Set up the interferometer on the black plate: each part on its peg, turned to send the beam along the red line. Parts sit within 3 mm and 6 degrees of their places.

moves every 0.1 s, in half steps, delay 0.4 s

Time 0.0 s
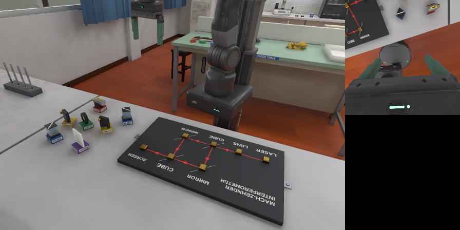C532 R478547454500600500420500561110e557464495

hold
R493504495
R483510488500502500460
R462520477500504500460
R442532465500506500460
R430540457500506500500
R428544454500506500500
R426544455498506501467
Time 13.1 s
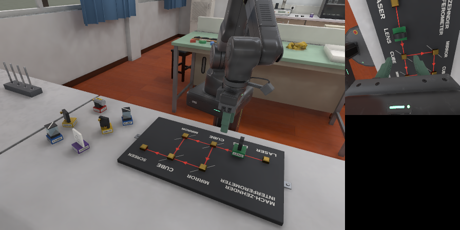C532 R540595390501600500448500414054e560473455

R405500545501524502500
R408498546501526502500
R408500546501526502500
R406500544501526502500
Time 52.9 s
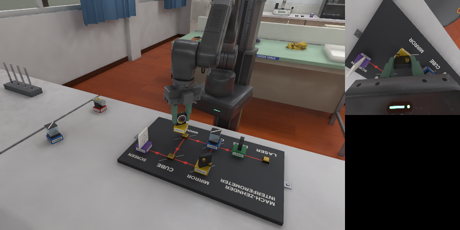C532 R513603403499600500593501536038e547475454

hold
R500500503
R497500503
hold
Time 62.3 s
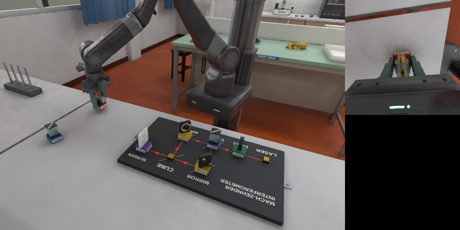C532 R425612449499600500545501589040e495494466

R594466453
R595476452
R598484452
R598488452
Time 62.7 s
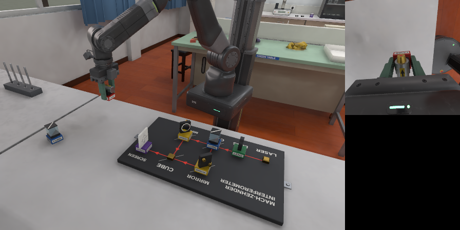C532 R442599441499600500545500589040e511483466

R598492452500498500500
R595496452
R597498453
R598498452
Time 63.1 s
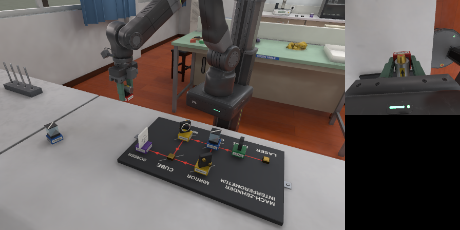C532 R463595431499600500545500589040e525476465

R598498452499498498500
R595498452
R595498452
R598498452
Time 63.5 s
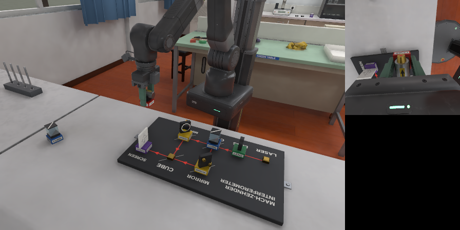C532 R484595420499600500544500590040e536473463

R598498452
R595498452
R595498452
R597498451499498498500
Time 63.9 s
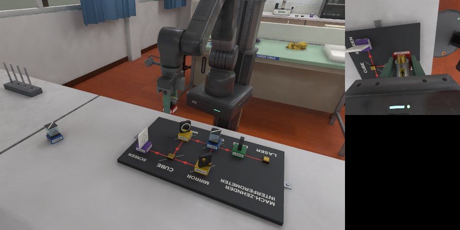C532 R506595409499600500543500590040e546472462

R596498449
R594498450
R595498452
R597500451
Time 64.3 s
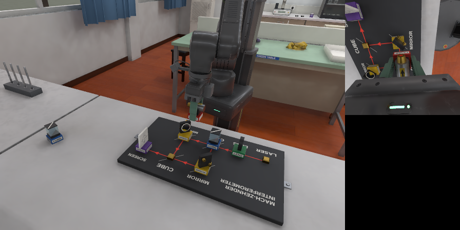C532 R527595398499600500543500590040e555472459

R595500452
R595504452
R594510450
R591522453
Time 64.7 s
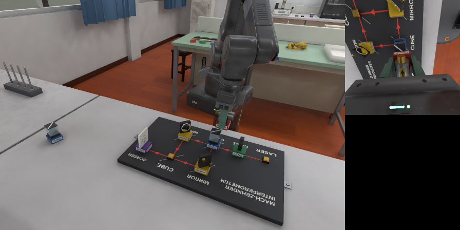C532 R548595387499600500542500591040e563474454

R582536458
R554554474499498498500
R524564488
R505548496
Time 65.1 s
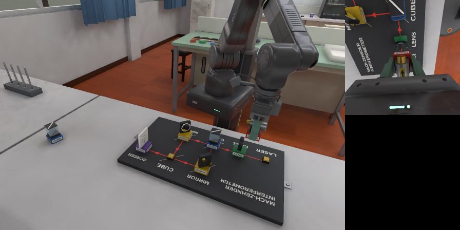C532 R569598376499600500543500591040e573478446

R500524500
R498506501
hold
hold
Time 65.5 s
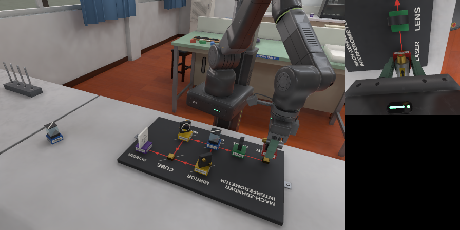C532 R577610372500600500542500591040e578485437

R500498503
hold
R497498505
hold
R497498503
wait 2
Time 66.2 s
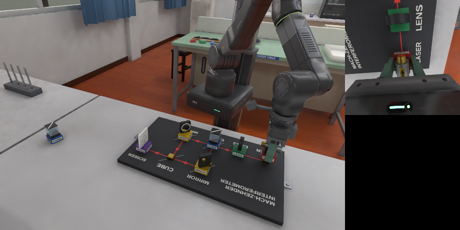C532 R577611372500600500542500591040e578485436

R500498503
R500502503
R500506503
R500508503
R500510503
R498510501
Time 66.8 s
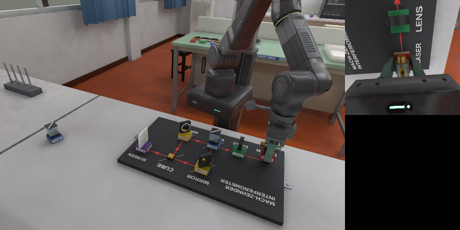C532 R577612373500600500542500591040e578485436

R498508501
R500508503
R500506503
R498506501
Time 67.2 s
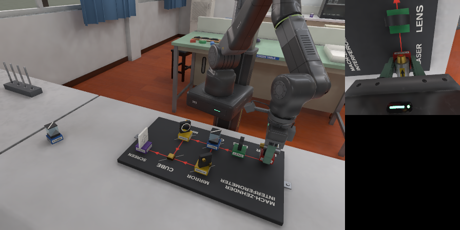C532 R577614373500600500542500591040e578487435

R498504501
R498504501
hold
hold
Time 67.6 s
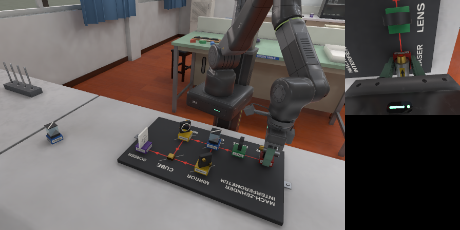C532 R577616373500600500542500591040e578488433

R498498501
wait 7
R500498503500500500514
hold
hold
hold
hold
hold
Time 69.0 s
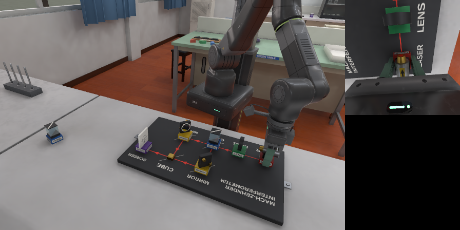C532 R577616373500600500542500591040e578488433

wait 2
R498486501
R497466503
R493436504
R483416504500498500500
R450426508500494500500
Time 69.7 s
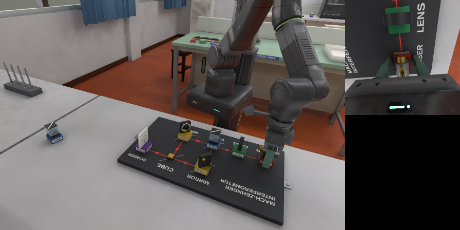C532 R577616373500600500542500591054e578487434

R415450514500490500500
R398470518500486500500
R393480519500484500503
R392488517501484502500
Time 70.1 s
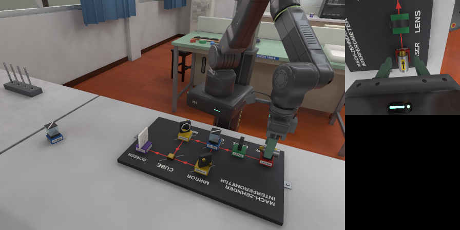C532 R574602373500600500540500591054e574480443

R392492517501484502500
R393494519498482501500
R393494519498480501500
R393496519501480502500
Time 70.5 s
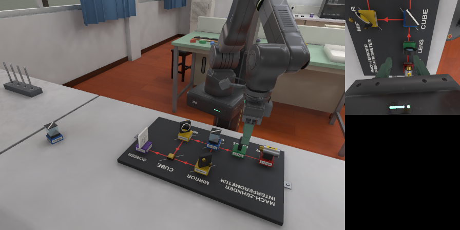C532 R551595376500600500530500595056e563477446

R392498517501480502500
R392498517498478501500
R393500519500478500500
R393498519501478502500
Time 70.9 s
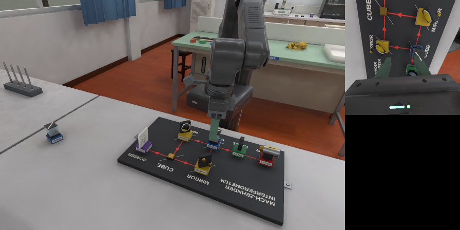C532 R527594380500600500516500599057e553478447

R395498517500478503500
R395498517498478501500
R393498519500478500500
R392498517500478500500
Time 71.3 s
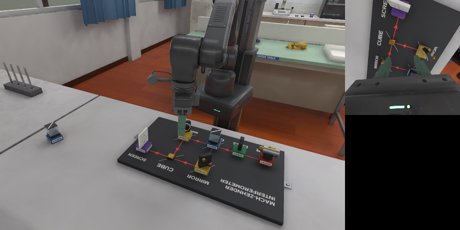C532 R503595384500600500500500600057e541480446

R395498517501478502500
R395500517500478503500
R395500517498478501500
R393498519500480500500
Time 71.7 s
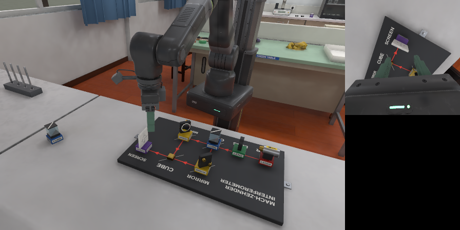C532 R479594387500600500483500599057e529485444

R393498516501480502500
R393498516500480503500
R395498517498480501500
R395500517500482500500
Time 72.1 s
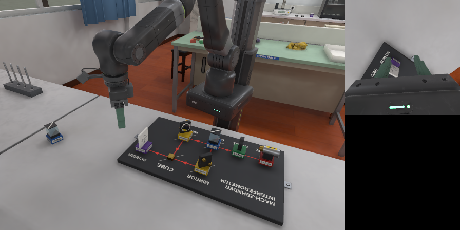C532 R455594391500600500466500594057e516492443

R395502517500484500500
R395502517500484503500
R396502516500484503500
R405506514500488500500
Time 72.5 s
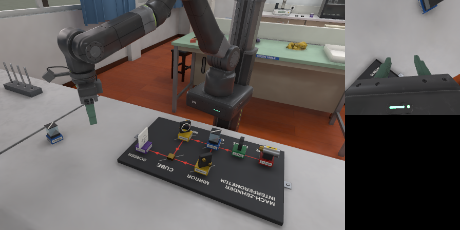C532 R431594394500600500452500588057e501503442

R421508511500490500500
R451508507
R478504505500498503500
R494500502
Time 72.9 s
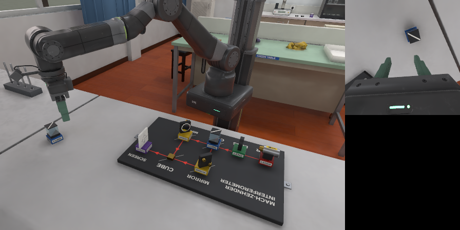C532 R408595398500600500442500581057e486522441

hold
hold
hold
hold
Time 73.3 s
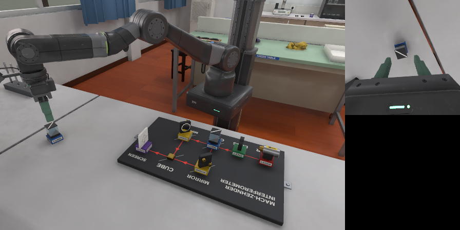C532 R398597399500600500439500579057e481531440

hold
R506496498
hold
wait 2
R503500500500494500500
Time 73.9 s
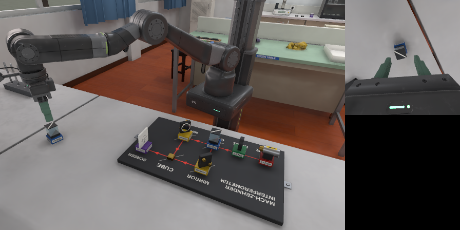C532 R398597399500600500439500579057e481531440

R504504499500486500500
R505518496500478500500
R505534496500474500500
R503556497500482500500
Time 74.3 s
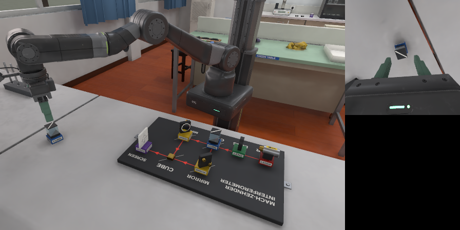C532 R398597399500600500438500578057e481531440

R504570499500492500500
R503570500
R503560500
R501540502
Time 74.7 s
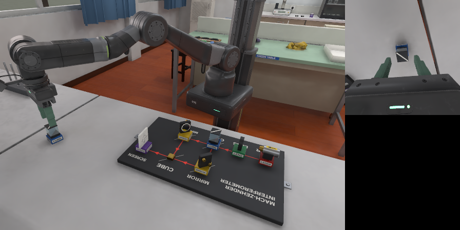C532 R398605398500600500426500567057e481533439

R501520502
R503506500
hold
hold
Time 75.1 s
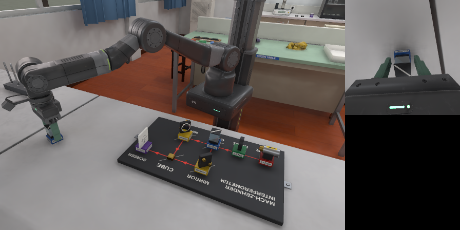C532 R399618398500600500425500566057e480538438

R501496502500500500477
hold
hold
hold
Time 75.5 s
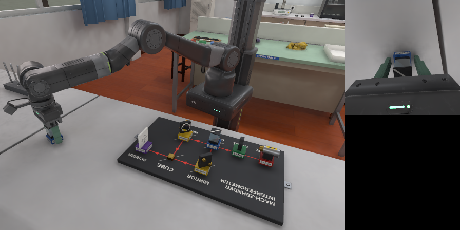C532 R399620398500600500425500567057e480539438

hold
hold
hold
hold
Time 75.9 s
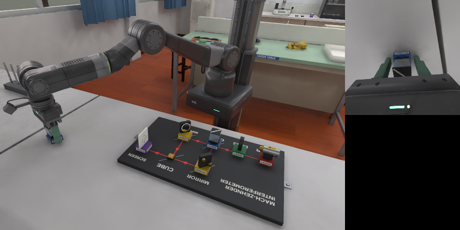C532 R398619398500600500425500567039e479539438

R506482501
R508462501498502501500
R520432496498504501500
R538414492500508500500
R559414487500514500500
R575428484500520500500
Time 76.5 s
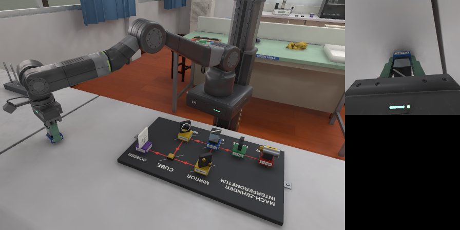C532 R399616398500600500426500567040e480536438

R586444481500526500500
R590458480500530500500
R593470480502532499500
R591476481502532499500
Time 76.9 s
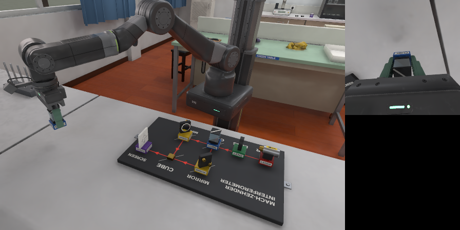C532 R411599395500600500433500574040e490518440

R588484481500532500500
R586488481499534498500
R586492481499536498500
R586494481500536500500
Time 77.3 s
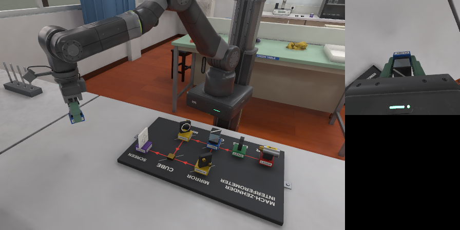C532 R430592391499600500453499588040e503503440

R584496482500534500500
R584498482500534500500
R584500482500534500500
R586502481499534498500
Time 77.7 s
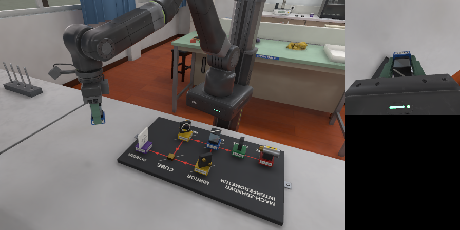C532 R449591386499600500478500598040e515494441

R588506481499536498500
R588508481500534500500
R591512481500532500500
R593518480500532500500
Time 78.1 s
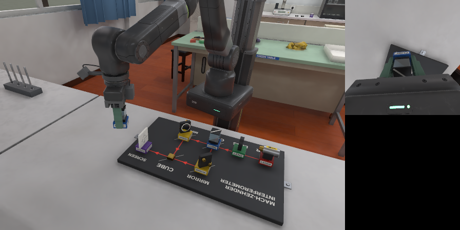C532 R468591382500600500504500600040e525489441

R593532480499528498500
R584546482499524498500
R558558488500516500500
R532564494500508500500
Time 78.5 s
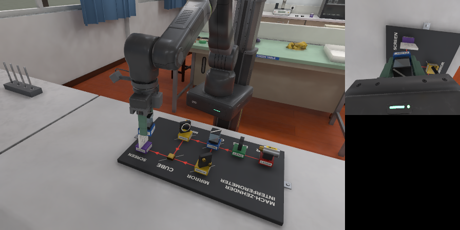C532 R488595377499600500530500595040e535486440

R513546500
R504522502
R500506503
hold
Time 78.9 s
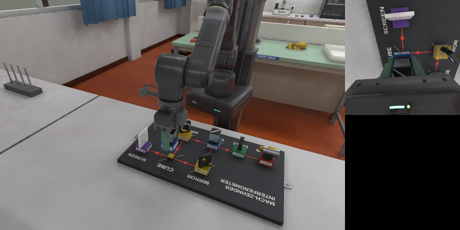C532 R501607374499600500542500591040e540489434

hold
hold
hold
hold
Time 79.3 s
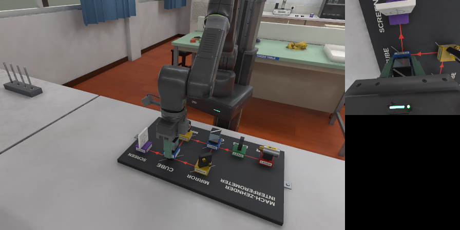C532 R502611374499600500542500591040e539490432

R498498504
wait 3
R500500500
R500504500
R500508503499500498500
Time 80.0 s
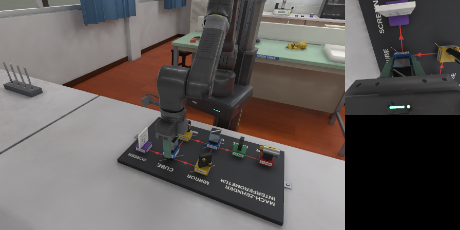C532 R502611374499600500542500591040e539490432

R500508503
R500508503
R501508502
R501510502
R500512503
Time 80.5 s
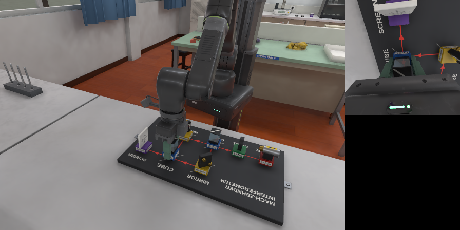C532 R501613374500600500542500591040e538491431

R500506503
R500502503
R500502503
hold
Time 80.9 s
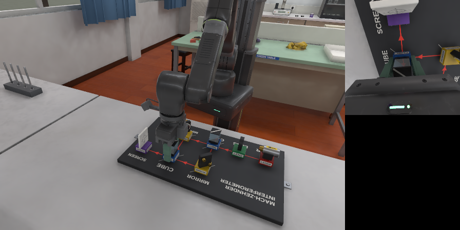C532 R502615374500600500542500591040e538492430

hold
R500502503500500500514
hold
hold
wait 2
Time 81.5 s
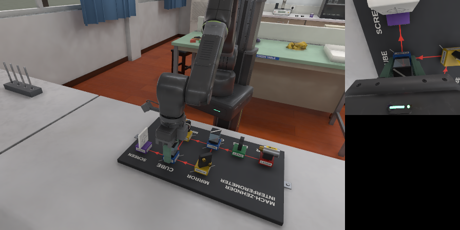C532 R502616374500600500542500591040e538493430

hold
hold
hold
R500484500
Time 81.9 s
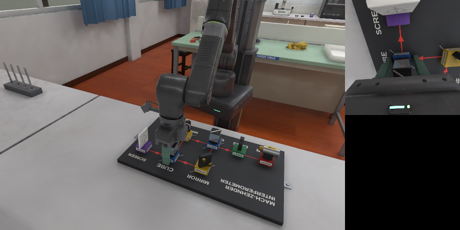C532 R502616374500600500542500591054e538493430

R500464500
R501438502
R501416502
R504406499
R506404498
R509402495
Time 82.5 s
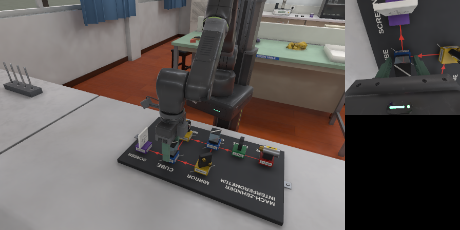C532 R502609374500600500542500591054e539489433

R512402493
R518406490
R526412484
R543430470
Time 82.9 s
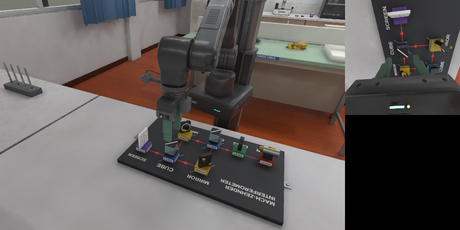C532 R503588373500600500542500591054e543482442

R558454457
R563478453
R556494458
R538498474500500500500
